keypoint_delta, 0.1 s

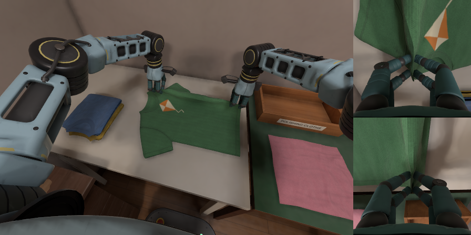R 259 453 434, 0 100 1, 27 -1 96, 0, tips 19 -8 131, 19 8 132, -19 8 132, -19 -8 132. L -89 457 529, 0 100 0, -27 0 -96, 0, tips 18 9 128, 19 -7 128, -19 -8 128, -19 8 128. Base. Head 14 52. Camera 509, 0 78 62, 100 0 0

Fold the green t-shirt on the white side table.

R501475500500499500500500500t500528482i500461470m500461470r500540470 L500475501501500504499500495t500480489i500529480m500531479r500470480 B500500500
